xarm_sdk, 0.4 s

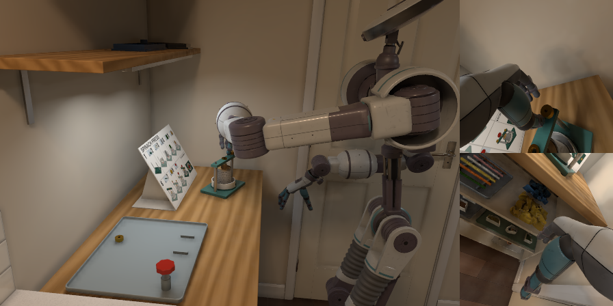R 232 -385 752, -9 -6 -99, 99 -14 -8, 119, tips 21 -14 152, 30 130 154, 6 130 155. L 589 -394 1042, 6 -13 -99, -35 92 -14, 44, tips 18 -23 153, 30 -88 154, 5 -88 154. Base. Camera 455 1233 1555, 7 -95 -31, -100 -8 3
right.set_servo_cartesian([232.3, -385.1, 752.4, -175.1, 4.3, 82.0])
right.set_gripper_position(850)
right.move_thumb(21.4, -13.6, 151.9)
right.move_index(29.9, 129.6, 153.6)
right.move_middle(5.8, 130.3, 154.5)
left.set_servo_cartesian([588.7, -394.0, 1042.1, -171.8, 0.3, -159.0])
left.set_gripper_position(315)
left.move_thumb(18.1, -23.4, 153.4)
left.move_index(30.0, -88.1, 154.4)
left.move_middle(5.2, -87.8, 154.0)
base.move(0.0, 0.0, 0.0)

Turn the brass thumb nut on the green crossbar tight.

right.set_servo_cartesian([231.8, -385.2, 752.3, -175.1, 4.2, 82.0])
right.move_thumb(21.2, -13.5, 151.9)
right.move_index(30.0, 129.5, 153.6)
right.move_middle(5.7, 130.2, 154.5)
left.set_servo_cartesian([586.3, -425.8, 1041.7, -171.8, 0.3, -158.9])
left.set_gripper_position(272)
left.move_thumb(21.5, -29.1, 153.3)
left.move_middle(5.2, -87.2, 153.7)
base.move(-0.1, 0.0, 0.0)
